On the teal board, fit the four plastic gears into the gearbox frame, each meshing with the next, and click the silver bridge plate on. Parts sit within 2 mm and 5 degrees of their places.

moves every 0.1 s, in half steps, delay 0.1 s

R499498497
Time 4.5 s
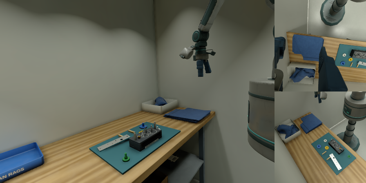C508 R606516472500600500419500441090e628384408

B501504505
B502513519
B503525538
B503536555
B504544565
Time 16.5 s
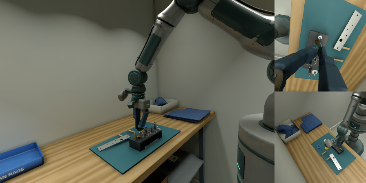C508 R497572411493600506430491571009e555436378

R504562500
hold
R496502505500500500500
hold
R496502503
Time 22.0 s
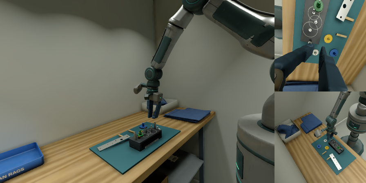C508 R517570441488599509433485573020e569433392

R537560548506502501500
R523552526504502500500
R508530506
hold
R501498498
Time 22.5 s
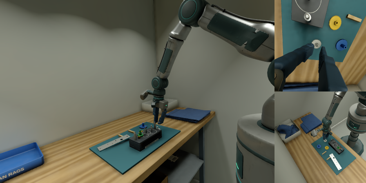C508 R525583453488598513434483573020e568441402

hold
R501498498
hold
hold
R500496496
hold
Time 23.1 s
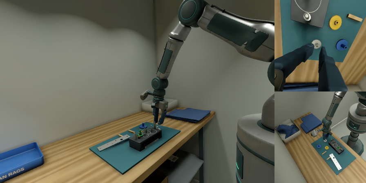C508 R525583453488598513434482573020e568441402

hold
R499498497
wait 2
R500512496
R498528495
R498536495
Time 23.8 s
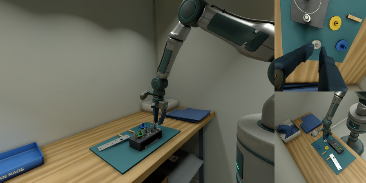C508 R525584452488598513434482573020e568442402

R499532497
R501524498502498501500
R501518498
R502510496
R501502498
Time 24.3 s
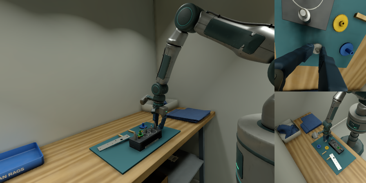C508 R524592452488598513433482572020e565447405

hold
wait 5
R501496498500500500480
hold
hold
hold
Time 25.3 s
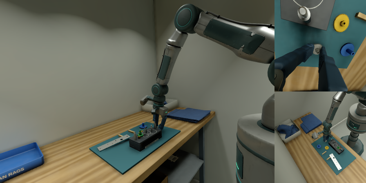C508 R524592452488598513433482572014e565447405

R501498498
hold
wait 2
R501470498
R500438496
R495406487
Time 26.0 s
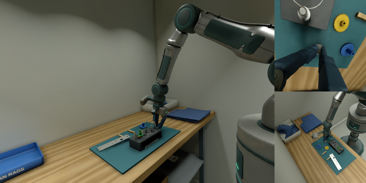C508 R524591452488598513433482572008e565446405

R488396470
R470404446
R456422424500498500500
R447452406
R444472398501498503500
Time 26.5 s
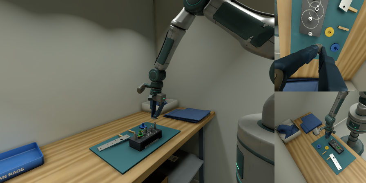C508 R519569443488598514433481572008e570432391

R444494394
R444506398499496502500
R453516416
R467522438499498502500
R485516466
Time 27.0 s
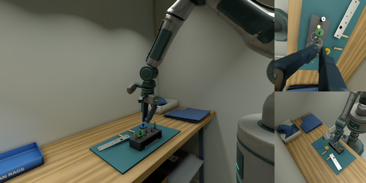C508 R505567419487598514432480570008e564429378

hold
hold
hold
hold
hold
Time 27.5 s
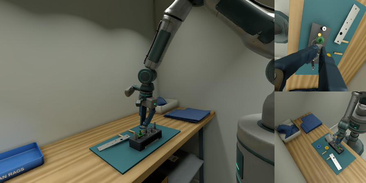C508 R503570414486598514432480570008e562430376

hold
hold
R502498501
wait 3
R503502499501498498500
R501506498
R501508498
R501508498
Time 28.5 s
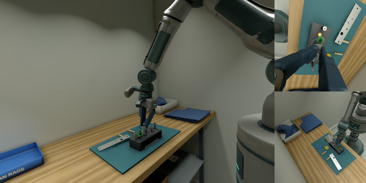C508 R503571415487598514431481570008e561430377

R503508499
R503510499
R503514499
R503520499
R503522499
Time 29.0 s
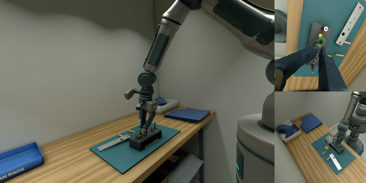C508 R503574415487598514431481570008e560432378

R503520499
R503516499
R503512499
hold
hold
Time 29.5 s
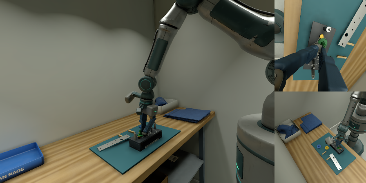C508 R503579414487598514431480570008e557435379

R500500500500498500528
hold
hold
hold
R503498499
hold
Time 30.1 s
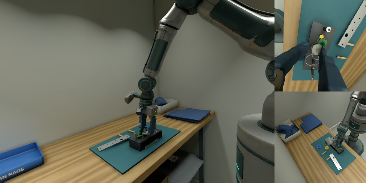C508 R503579415487598514430481569036e556435379

hold
hold
R502496501
R500492500
R499474502
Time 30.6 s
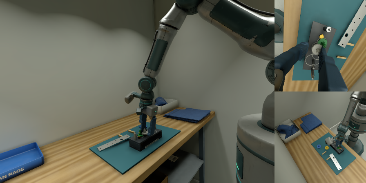C508 R503579415487598514430480569036e557435379

R500456504
R498444523496500498500
R496450547494500493500
R489470574489500490500
R488494592488500488500
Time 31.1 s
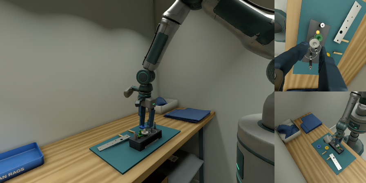C508 R502570419488599512430483569036e561432379

R488516596488500488500
R488530592488500488500
R489548579489500490500
R492560569493500492500
R497562545496500494500
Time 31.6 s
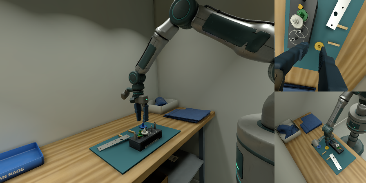C508 R498574442499600501429499570036e555447395

R499550522
R500528504
hold
hold
hold
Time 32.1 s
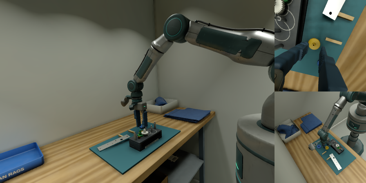C508 R498585448502600499429502570036e551457402

hold
R500514496499498502500
R498528495
R500538496
R500532496
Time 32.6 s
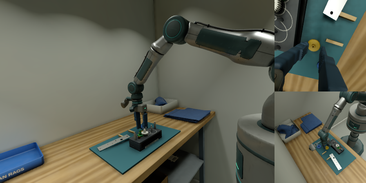C508 R497589448501600499428502570036e550459402

R502524496
R501516498
R503510499
hold
hold
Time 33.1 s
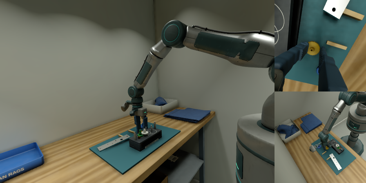C508 R497594447501600498428502570036e549463403

R501500498500500500464
hold
hold
hold
hold
hold
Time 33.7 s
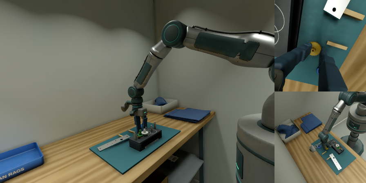C508 R497594447502600498428502570026e549463403

hold
hold
R503478499
R501452498
R502422490
R507412475
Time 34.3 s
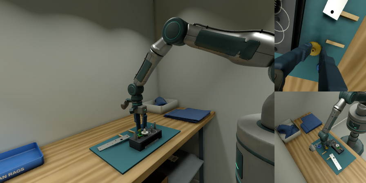C508 R497589447501600498428502570026e550460403

R514414451500502500500
R516428433
R520446416
R520464412
R518486424497500501500
